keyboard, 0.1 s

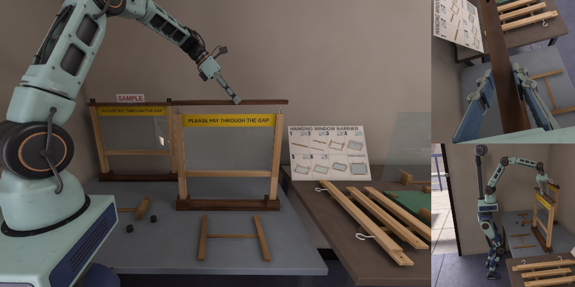R 78 74 845, 65 76 -1, -1 -1 -100, 33. Base. Camera 582, 0 30 95, 100 1 0

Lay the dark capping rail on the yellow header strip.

> f2 q1 x33
